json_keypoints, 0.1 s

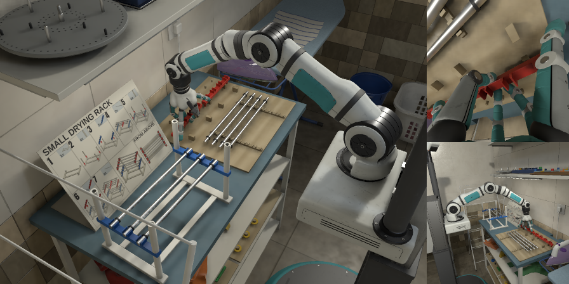R 734 -130 905, 0 -14 -99, 100 6 -1, 21, tips 0 -18 148, 108 -35 133, 11 15 147, -11 16 147, -112 -36 129. Base. Camera -2 918 1921, 38 -64 -67, -86 -51 0
{"arm": {"points": [733.8, -113.1, 1023.8, 713.4, -130.9, 905.1, 754.4, -128.5, 904.8], "thumb": [0.0, -17.7, 147.7], "index": [108.1, -35.1, 133.5], "middle": [10.9, 15.3, 147.5], "ring": [-10.8, 15.6, 147.0], "little": [-112.4, -36.5, 129.2]}, "base": [0.0, 0.0, 0.000]}

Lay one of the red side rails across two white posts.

{"arm": {"points": [733.7, -113.2, 1023.3, 721.7, -130.5, 904.6, 745.7, -129.1, 904.4], "thumb": [0.0, -0.7, 137.2], "index": [110.1, -35.6, 132.0], "middle": [2.3, 2.8, 138.5], "ring": [-2.8, 4.1, 139.0], "little": [-108.9, -35.0, 132.2]}, "base": [-0.2, 0.2, -0.001]}
